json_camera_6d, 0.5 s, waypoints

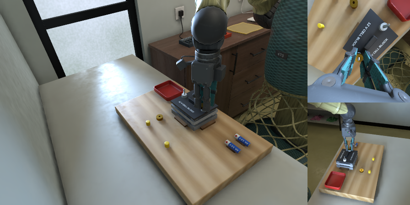R 159 -2 615, 11 79 60, 60 -53 60, 20. Camera 504, -11 -80 -60
{"arm": {"position": [0.159, -0.002, 0.615], "rotation": [-0.793, -0.295, 0.533, 0.600, -0.531, 0.599], "gripper": 0.020}}

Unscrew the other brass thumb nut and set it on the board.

{"arm": {"position": [0.158, -0.003, 0.615], "rotation": [-0.884, 0.351, -0.309, -0.455, -0.488, 0.745], "gripper": 0.000}}
